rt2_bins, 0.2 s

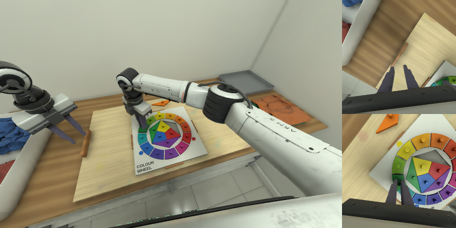R 506 81 55, 0 0 -100, -73 -68 0, 12. L 435 325 124, 0 0 -100, 76 -65 0, 32. Base. Camera 148 -11 521, 66 -9 -74, -14 -99 0

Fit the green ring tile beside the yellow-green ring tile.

0 128 128 126 128 128 128 255 128 128 128 128 128 128 191 128 128 128
